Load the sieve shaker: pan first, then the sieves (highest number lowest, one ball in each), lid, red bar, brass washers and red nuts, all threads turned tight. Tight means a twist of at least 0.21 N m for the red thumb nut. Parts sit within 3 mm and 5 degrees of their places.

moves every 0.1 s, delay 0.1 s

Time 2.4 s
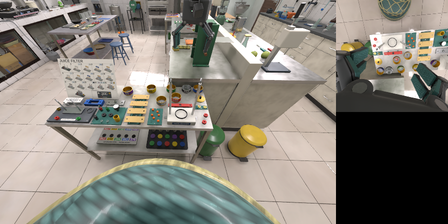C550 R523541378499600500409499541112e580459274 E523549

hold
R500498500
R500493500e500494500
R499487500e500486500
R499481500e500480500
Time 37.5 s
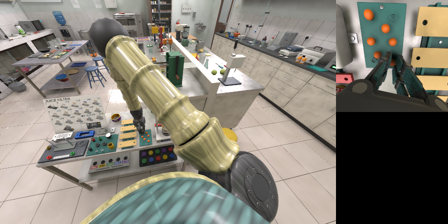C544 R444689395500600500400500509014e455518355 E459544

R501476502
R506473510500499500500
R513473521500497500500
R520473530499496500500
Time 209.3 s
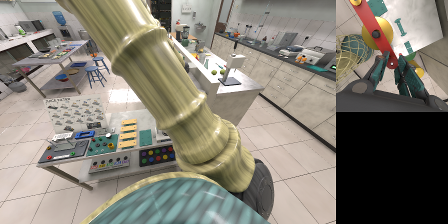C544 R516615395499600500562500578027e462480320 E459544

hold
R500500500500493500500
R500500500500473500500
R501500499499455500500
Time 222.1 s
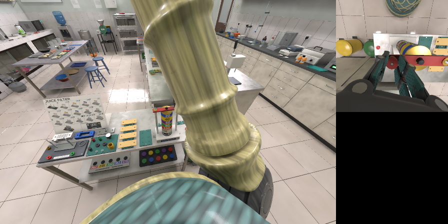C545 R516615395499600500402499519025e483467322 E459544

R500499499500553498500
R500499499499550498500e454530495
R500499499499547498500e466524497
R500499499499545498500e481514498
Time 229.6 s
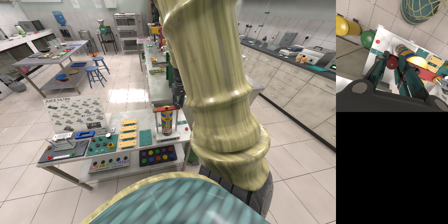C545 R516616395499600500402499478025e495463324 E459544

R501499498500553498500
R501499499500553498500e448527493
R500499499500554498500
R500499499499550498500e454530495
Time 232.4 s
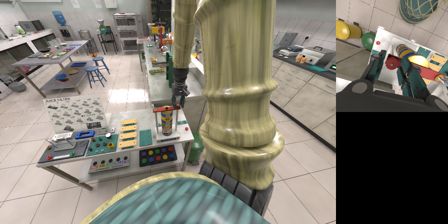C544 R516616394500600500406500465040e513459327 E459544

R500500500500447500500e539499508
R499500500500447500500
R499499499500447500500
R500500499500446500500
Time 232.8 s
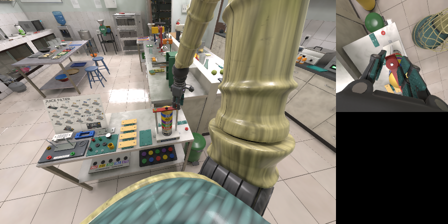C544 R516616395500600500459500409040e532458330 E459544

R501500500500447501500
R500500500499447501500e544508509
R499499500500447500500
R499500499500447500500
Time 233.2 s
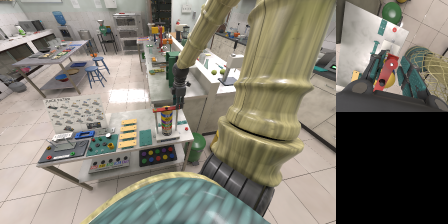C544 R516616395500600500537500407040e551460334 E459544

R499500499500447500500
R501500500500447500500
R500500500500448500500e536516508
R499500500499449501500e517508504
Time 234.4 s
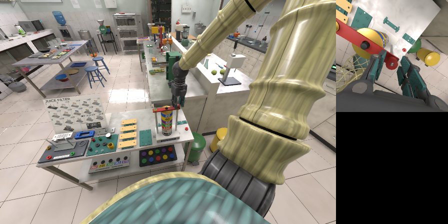C544 R516616395500600500589500545040e575469339 E459544

R500500499500500500460
hold
hold
hold
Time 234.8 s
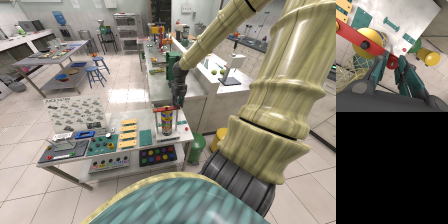C544 R516616394500600500589500545025e575469339 E459544

R500499500500503500500
R500499500500520500500e480490495
R500499500500540500500
R499499500500551499500
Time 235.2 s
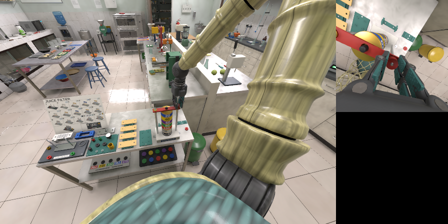C544 R516616394500600500596500527025e572468339 E459544

R500499500500552499500
R500499499500553499500
R500499499500553499500e447487488
R500499499500553498500
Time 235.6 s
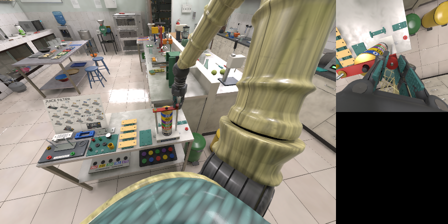C544 R516616395499600500588501452025e554461335 E459544

R500499499500553498500
R500499499500552498500
R501499499500552498500
R500499499499552498500
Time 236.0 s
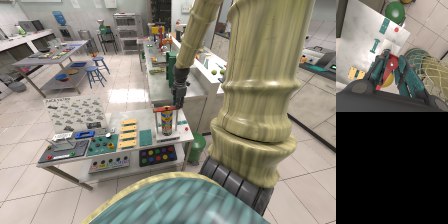C544 R516616395499600501527501404025e535458331 E459544

R500499499499552498500
R500499499499553498500e449504491
R501499499499552499500
R500499499499552499500e450508492
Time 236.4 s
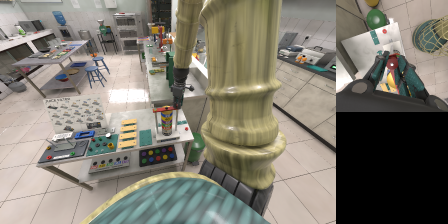C545 R516616395499600500452500412025e517458328 E459544

R501499499499552498500
R500499499499552498500
R500499498500552498500
R501499498500553499500e447519492
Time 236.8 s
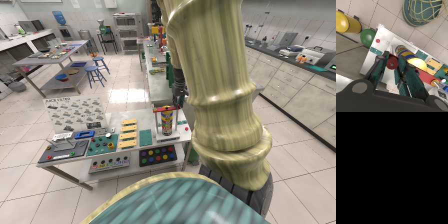C545 R516616395499600500404499471025e497462325 E459544

R501499498500553498500
R500499498499552498500
R500499498499552498500
R501499499499552498500
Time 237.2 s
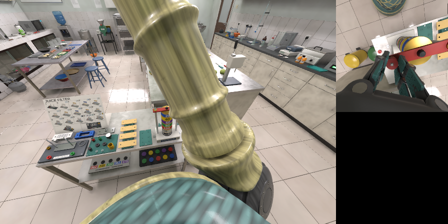C545 R516616395499600500412499547025e477471322 E459544

R501499499500551498500e457529496
R500499499500539498500e474518497
R500499499499524499500e494504498
R501499499499512500500
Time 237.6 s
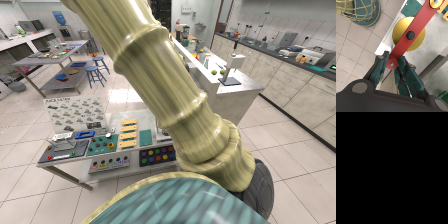C544 R516617395500600501458499591025e463480321 E459544

hold
hold
R500499499
hold
R500499499500503499500e503497500
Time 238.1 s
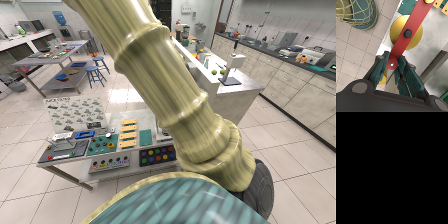C544 R516616395500600500464500593025e463479321 E459544

R500499499500507499500e509492501
R500499499500512500500e507494501
R501499499500515500500e502499500
R500499499500514500500e501499499
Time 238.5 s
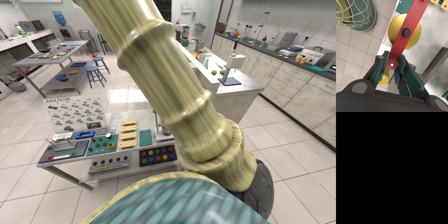C544 R516617395500600500472500596025e466478321 E459544

R500499499500509500500
hold
hold
R500499499500501500519
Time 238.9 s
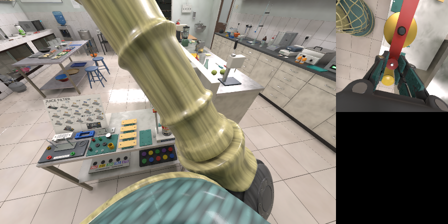C544 R516616395500600500483500599025e466477321 E459544

hold
hold
hold
hold
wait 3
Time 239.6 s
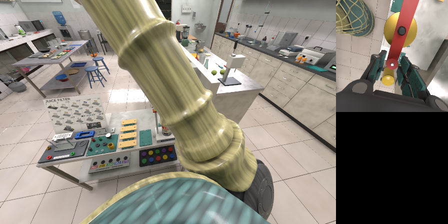C544 R516616395500600500484500599043e466477321 E459544

R500499500
R500494500
R500488499
R500482499e506490488
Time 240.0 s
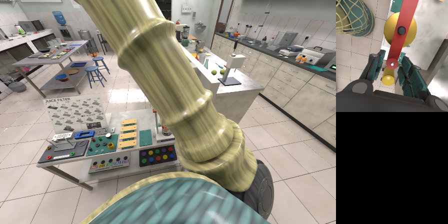C545 R516615394500600500484500599044e466477321 E459544

R501478499e515484486
R503478500500498500500e515485488
R506482501499495500500e511489492
R508487502499492500500e511491497
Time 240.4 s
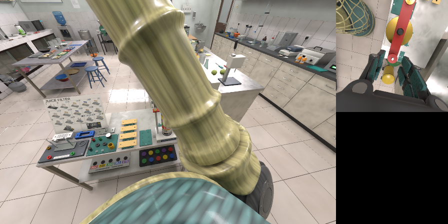C544 R517607395500600501483499599044e470471315 E459544

R509492503500491500500e514492501
R512496503500489500500
R514500503500487500500
R514505504500485500500
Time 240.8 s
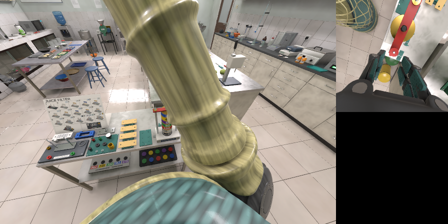C544 R521603395500600500470500595044e476468315 E459544

R514509504500484500500e516498514
R515514504500483500500e516500518
R515519504500482500500e523499522
R514524504500481500500
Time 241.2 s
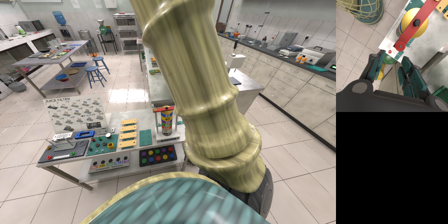C544 R527607397500600500448500586044e485466321 E459544

R514529504500481500500
R512534504501481500500
R510538504501482500500
R509542503500482500500
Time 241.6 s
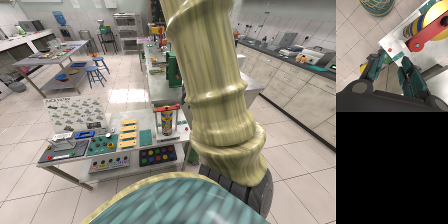C544 R533619399500600500426500568044e499466334 E459544

R509546504500481500500
R508550504500481500500
R507552504501482500500
R506553503501483500500
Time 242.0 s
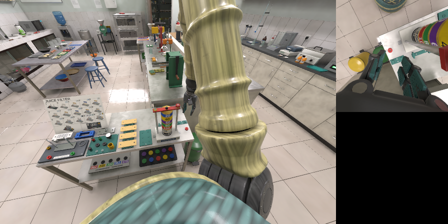C544 R537639401500600499410500544044e514474352 E459544

R505553503501484501500
R504552504500485501500
R503551503500485500500
R502546503501487500500
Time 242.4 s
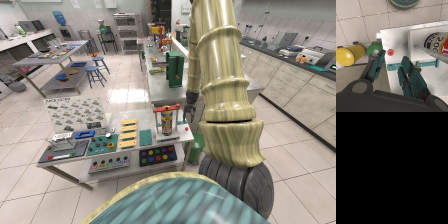C544 R540663403500600499402500521044e529490370 E459544

R502542502501489500500
R502534502501492500500
R501527501500494500500
R500515501500496500500
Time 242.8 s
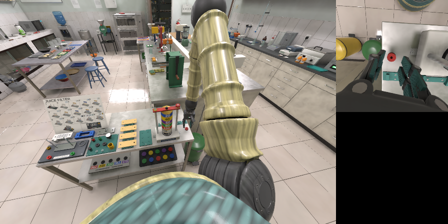C544 R541681404500600500400500505044e535505382 E459544

hold
hold
hold
hold
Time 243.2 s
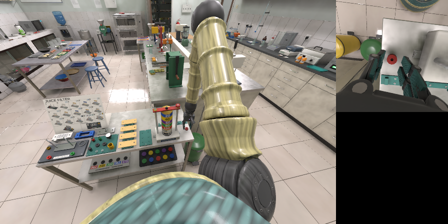C544 R541685405500600500400500501044e536509384 E459544

hold
hold
hold
hold
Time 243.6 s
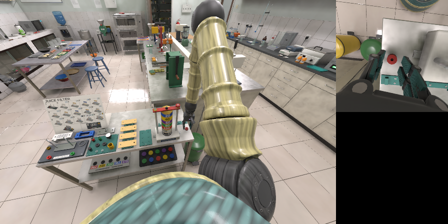C545 R541685404500600500400500501044e536509384 E459544

hold
hold
hold
R500505499
R500511500
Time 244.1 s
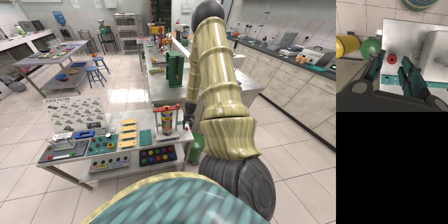C544 R541685405500600500400500501044e536509384 E459544

R501514500
R500512501
R499508500
R499505499
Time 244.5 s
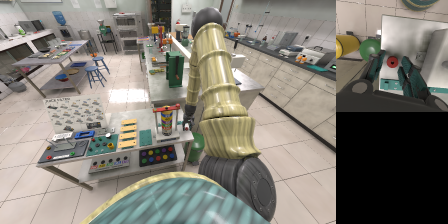C545 R541691405500600500400500501044e537514386 E459544

hold
hold
R500499499500500500460
R500499499500500500460
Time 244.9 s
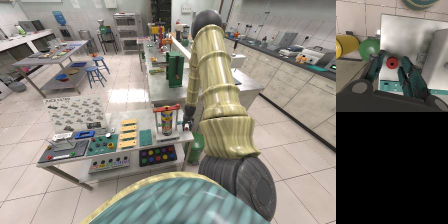C545 R541692405500600500400500501044e537515387 E459544

R500499500500500500460
R500500500
R500499499
R500495499
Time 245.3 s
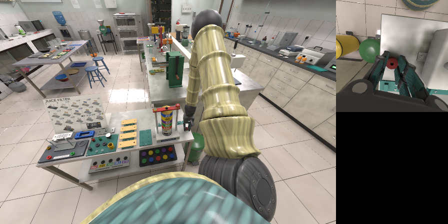C544 R541692405500600500400500501025e537515387 E459544

R500489500
R500482499
R499475499
R498464500500498500500
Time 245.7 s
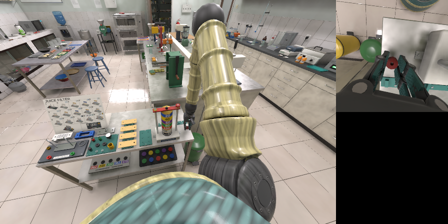C545 R541686404500600500400500501025e537511385 E459544

R498454501500496500500
R497447501500494500500
R497445500500493500500e484456466
R496444500500491500500e483457463
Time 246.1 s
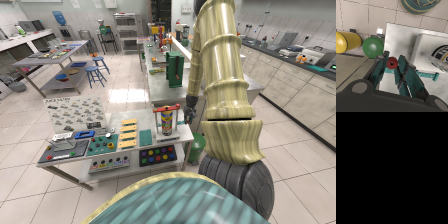C544 R540666405500600500400500494025e534495375 E459544

R494444501499489500500e486459461
R493445501499487499500e489463460
R493445502500486499500e492464459
R490446501500485500500e493467459
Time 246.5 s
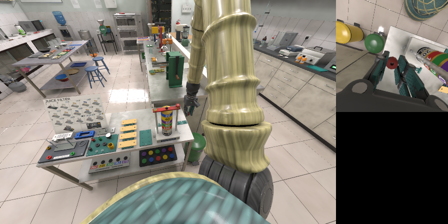C544 R538642405500600500403500478025e529477358 E459544

R487446500499483500500e495469457
R482447498499482500500e495472457
R478449497500482500500e496475459
R471453496500482500500e496478461
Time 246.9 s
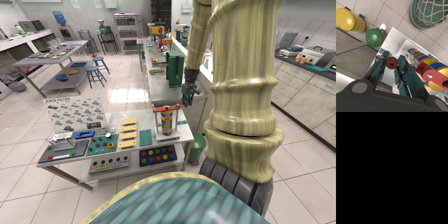C544 R532619405500600500411500454025e527464340 E459544

R465459494500481500500e495483465
R458468491499481500500
R453478488499481500500
R448488487500481500500
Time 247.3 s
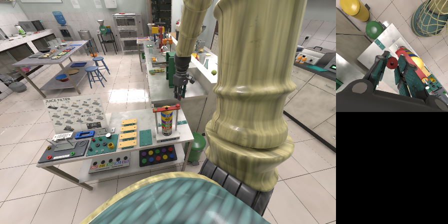C544 R516603402501600500427501431025e524456324 E459544

R446496486500481501500
R446503485500481501500
R447508485499481501500
R450511486499482501500
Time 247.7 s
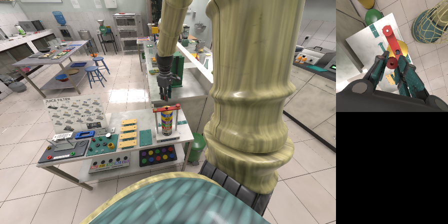C544 R493602396501600501450501414025e517454319 E459544

R454513487500485501500
R461514489500488501500
R470512491500490501500
R483508495
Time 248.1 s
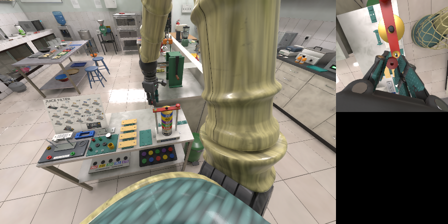C544 R475607391501600500469501405025e510457321 E459544

hold
hold
hold
hold
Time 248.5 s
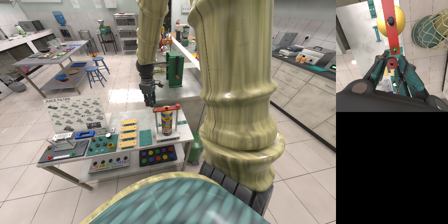C544 R472608390500600500472500404025e508458323 E459544

hold
hold
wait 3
R501500499
R504500498
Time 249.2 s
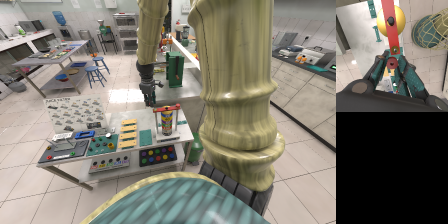C544 R472609390500600500472500404025e508458323 E459544

R505500497
R505500497
R505500498
R505500498
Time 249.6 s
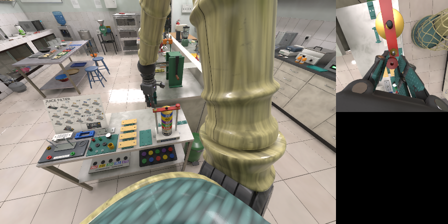C544 R474609389500600500472500404025e509457322 E459544

R506500498e502499498
R506501498e501499499
R505502497e502500500
R504502497e502500501
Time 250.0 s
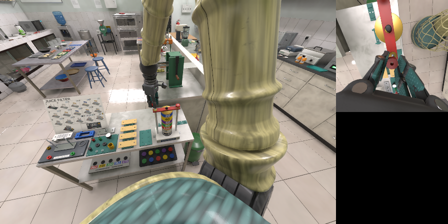C544 R477609388500600500472500404025e511457322 E459544

R504503498e501500501
R503504499e500501502
R501505499e499502503
R499505500e498502504
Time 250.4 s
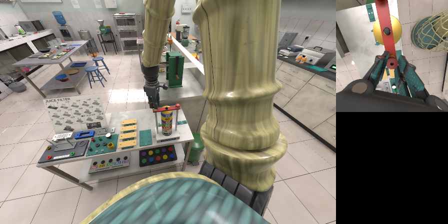C544 R478611388500600500472500404025e511457323 E459544

R499505500e498502504
R500505500e498502504
R500505499e498502504
R500506499e498503504
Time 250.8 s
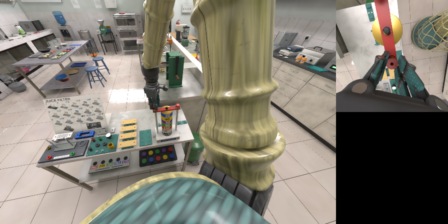C544 R478613388500600500472500404025e510458324 E459544

R499506500e498503504
R499505500e498503504
R499500500
hold
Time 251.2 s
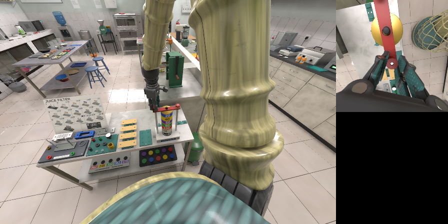C544 R478614388501600501472501404025e509459326 E459544

hold
hold
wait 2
R499500500500522501500
R499500500500544501500
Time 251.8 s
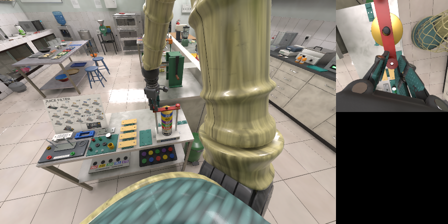C544 R478614388501600501472501404025e509459325 E459544

R499500500500553500500
R499500499500555499500
R499500500500555499500
R499500500500555499500e452512477
